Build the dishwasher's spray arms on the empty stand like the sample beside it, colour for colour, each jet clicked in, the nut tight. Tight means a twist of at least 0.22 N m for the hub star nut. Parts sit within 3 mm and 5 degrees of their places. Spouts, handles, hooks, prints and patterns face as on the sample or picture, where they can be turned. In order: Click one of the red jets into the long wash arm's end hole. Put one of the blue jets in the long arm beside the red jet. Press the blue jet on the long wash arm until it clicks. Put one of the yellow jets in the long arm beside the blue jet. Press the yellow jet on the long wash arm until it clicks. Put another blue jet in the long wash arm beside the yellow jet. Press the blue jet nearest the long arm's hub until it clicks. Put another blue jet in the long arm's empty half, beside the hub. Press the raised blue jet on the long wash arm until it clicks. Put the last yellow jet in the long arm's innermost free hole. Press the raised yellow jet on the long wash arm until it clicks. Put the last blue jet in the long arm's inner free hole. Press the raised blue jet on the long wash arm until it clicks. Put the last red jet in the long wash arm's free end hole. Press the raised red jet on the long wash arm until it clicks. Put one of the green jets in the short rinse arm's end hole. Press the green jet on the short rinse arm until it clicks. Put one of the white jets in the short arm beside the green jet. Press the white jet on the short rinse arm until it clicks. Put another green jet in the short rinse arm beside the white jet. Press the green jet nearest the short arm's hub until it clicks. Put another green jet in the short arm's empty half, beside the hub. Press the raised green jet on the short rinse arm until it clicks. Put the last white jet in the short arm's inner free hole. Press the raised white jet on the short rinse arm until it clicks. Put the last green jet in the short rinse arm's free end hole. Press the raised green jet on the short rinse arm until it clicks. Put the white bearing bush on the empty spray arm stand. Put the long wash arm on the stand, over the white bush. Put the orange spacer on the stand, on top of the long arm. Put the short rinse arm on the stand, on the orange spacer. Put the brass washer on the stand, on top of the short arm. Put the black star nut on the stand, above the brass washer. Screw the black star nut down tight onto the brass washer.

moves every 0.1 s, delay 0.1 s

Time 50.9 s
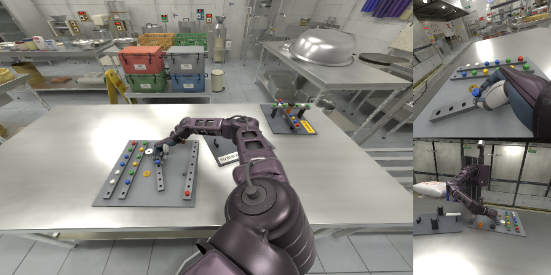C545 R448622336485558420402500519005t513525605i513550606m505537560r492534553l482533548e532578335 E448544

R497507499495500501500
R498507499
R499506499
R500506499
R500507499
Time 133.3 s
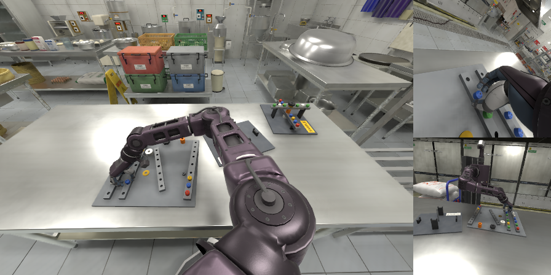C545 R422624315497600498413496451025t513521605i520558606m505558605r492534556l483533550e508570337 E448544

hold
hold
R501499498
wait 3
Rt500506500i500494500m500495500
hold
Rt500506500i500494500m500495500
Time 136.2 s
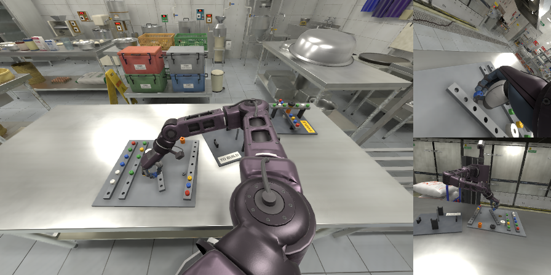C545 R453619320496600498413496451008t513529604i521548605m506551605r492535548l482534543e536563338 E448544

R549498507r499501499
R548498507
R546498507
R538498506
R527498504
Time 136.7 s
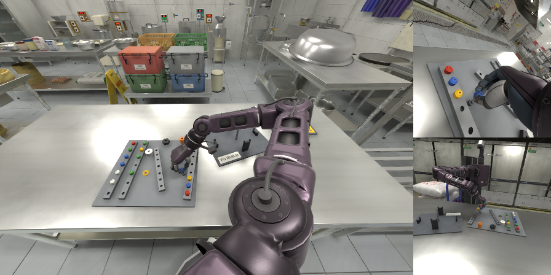C545 R478618325496600498413495451008t513529604i520548605m506551605r491536547l482535543e560557329 E448544

R516499502
hold
hold
hold
R499500500
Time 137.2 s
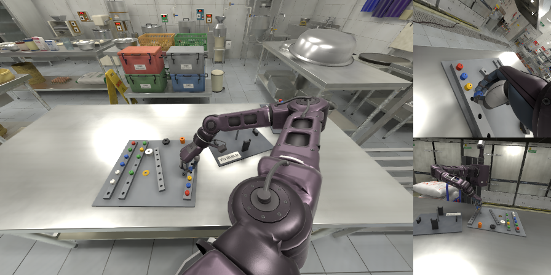C545 R484617325496600498413496451008t513529604i520548605m506551605r491536547l482535543e566555325 E448544

R499501500
R499506500
R499511500
R499512500
R499511500
R499509500
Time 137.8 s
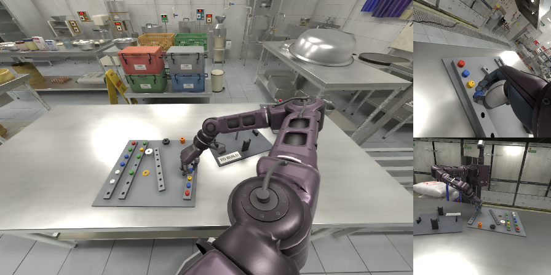C545 R484621326496600497413496451008t513529604i520548605m506551605r491536547l482535543e565556326 E448544

R499509499
R499508500
hold
R499503500
R499500500
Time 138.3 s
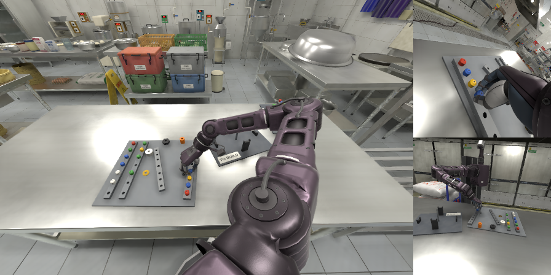C544 R484623326496600498413495451008t513529604i520548605m506551605r491536547l482535543e564556327 E448544

R499500500
hold
hold
Rt501512496i499494498m499493497
R499500500t501500500i500499500m500499500
R499499500t500498500i500502500m500502500
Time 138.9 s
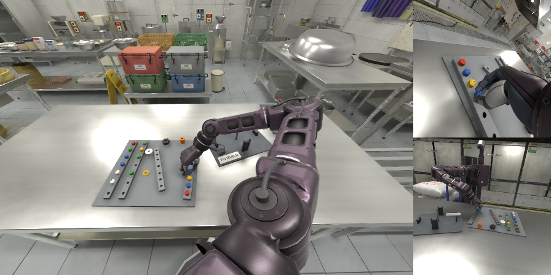C544 R484622326496600498413496451009t513529604i520549606m505552605r491536547l482535543e564556327 E448544

R499498499t500496500i500504500m501504500
R500493499t499491500i501512500m500511500r500500501l500500501
R500486499500499500500t499490500i499513500m500510500r501497503l500498504
R499484499500495500500t500493500i499508500m499505500r500499505l500499503
R499485499500491500500i499502500r500499503l501499505
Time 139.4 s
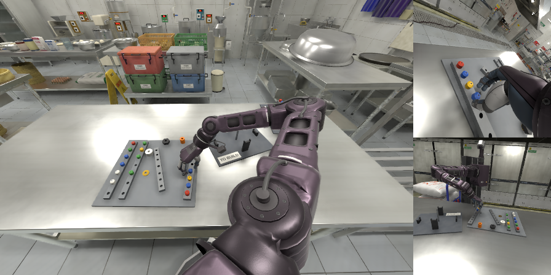C545 R484618326496600497414496450030t513519605i520561606m506562605r492534549l481534545e565555326 E448544

R499490499500487500500m500498500r500500502
R499494500500484500500r500501503l501499503
R499496500500486500500t500501500r500501503
R499497499500491500500l500500501
Rl500500501
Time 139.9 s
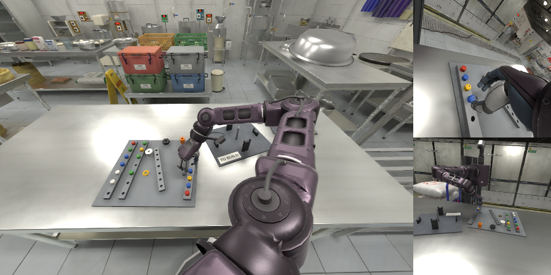C545 R484614326497600497427495431030t513518604i520561606m506560605r492535554l482533549e562556328 E448544

Rr500499501
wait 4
R499500500
hold
hold
hold
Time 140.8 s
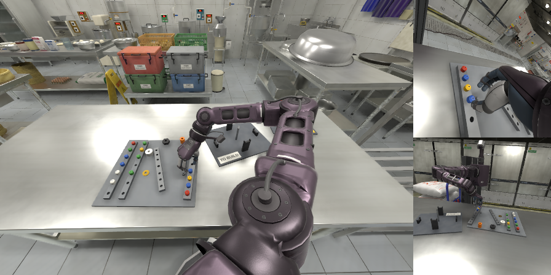C545 R484614326497600497429495430030t513518604i520561606m506560605r492534555l482533550e561556328 E448544

Rt508484500i499496500m497495501r500499496l500499497
Rt508483501i499490498m498491497
Rt508484501m499491497r500499496l500499497
Rt508489499i500490497m501491496r500499497l501500498
Rt508490498i500491497m501491496
Rt508493498i499491496m500491495
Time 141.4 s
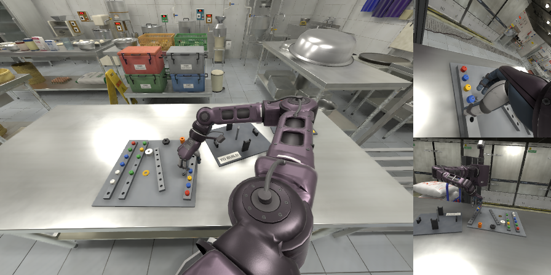C545 R484614326497600497429495430038t523500605i519551604m504551603r492532551l482532546e561556328 E448544

Rt508496498i499491496m500492495
Rt508499498i499491495m500492494
Rt509500498i499492495m500492494
Rt508500498i499492495m500493494
Rt507500498i499492494m500493493
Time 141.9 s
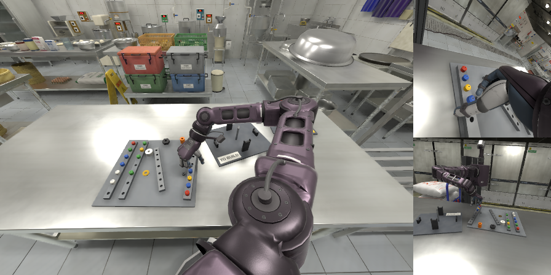C545 R484614326497600497429495430031t536493602i518536597m504537594r492532550l482532546e561556328 E448544

Rt507500498i499493494m500494493
R500501499t520501492i499494492m500489484
R500503499499500502500t520502492i499497493m500491485
R500505499497500504500t519503491i500498494m500495488
R501507499496500505500t517504490i500499494m500500492
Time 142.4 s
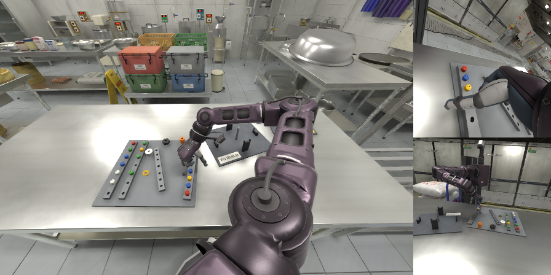C545 R484614326496600496429494430018t557494595i516526586m504524577r492532550l482532546e562556328 E448544

R501508498495500505500t517505488i500499494m500501493
R501508498495500505500t517506486i500499494m500502494
R501508498495499505500t516507485i500500494m500502494
R501508498495500505500t514507484i500500493m500503494
R501508498496500505500t512507483i500500493m500503494
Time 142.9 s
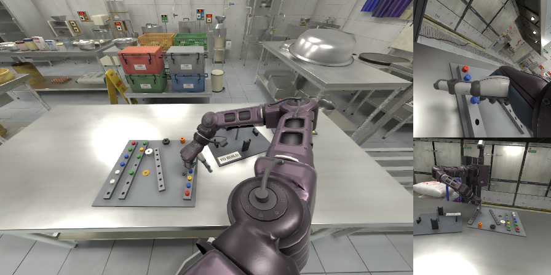C545 R484619325487598487430481431011t583501577i516525577m504525566r492532550l482532546e562557328 E448544

R501508499496500505500t511508481i500501494m500504495
R501507499495500504500t509508482i500501494m500504495
R500507499496500504500t507508483i500502494m500504495
R500506498497500504500t505509482i500502494m500504495
R500503499i500503495
